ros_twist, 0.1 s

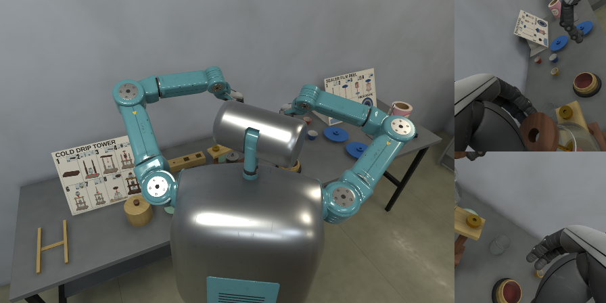R 483 -140 422, 0 -2 -100, 97 25 -1, 75, tips 15 2 124, 21 91 126, 4 91 125. L 495 70 455, 0 0 -100, -87 50 0, 51, tips 15 -11 125, 21 -77 125, 4 -78 125. Base. Camera -472 20 1104, 75 6 -65, 9 -100 2

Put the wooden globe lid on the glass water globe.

right_twist: {linear: {x: 0.000, y: 0.000, z: 0.000}, angular: {x: 0.00, y: 0.00, z: 0.00}}
right_gripper: {position: 0.074}
right_thumb: {thumb_x: 0.000, thumb_y: 0.000, thumb_z: 0.000}
right_index: {index_x: 0.000, index_y: 0.000, index_z: 0.000}
right_middle: {middle_x: 0.000, middle_y: 0.000, middle_z: 0.000}
left_twist: {linear: {x: 0.008, y: 0.003, z: -0.053}, angular: {x: 0.00, y: 0.00, z: 0.00}}
left_gripper: {position: 0.036}
left_thumb: {thumb_x: 0.000, thumb_y: 0.000, thumb_z: 0.000}
left_index: {index_x: 0.000, index_y: 0.000, index_z: 0.000}
left_middle: {middle_x: 0.000, middle_y: 0.000, middle_z: 0.000}
cmd_vel: {linear: {x: 0.000, y: 0.000}, angular: {z: 0.00}}
